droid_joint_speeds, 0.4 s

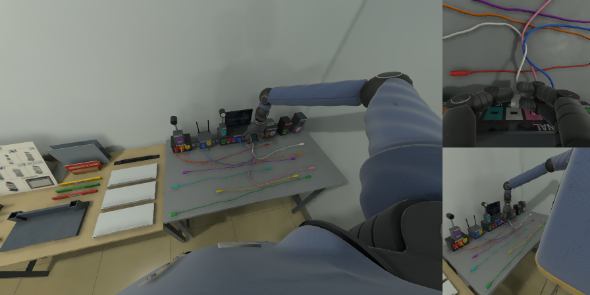R joints 84 50 -110 90 -62 -1 38, 782 -382 831, 2 9 -100, -3 100 9, 6, tips 0 -16 158, 15 9 160, -15 16 160. Torso joints 812. Base. Head -12 50. Camera 133 -24 1622, 62 -13 -77, -21 -98 0

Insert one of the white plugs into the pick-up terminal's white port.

[-0.01, -0.05, 0.01, -0.09, 0.00, 0.03, -0.03, 1.00, 0.000, 0.000, 0.000, 0.000, 0.000, 0.000, 0.000, 0.000, 0.000, 0.000, 0.000, 0.000, 0.000, 0.00, 0.00]
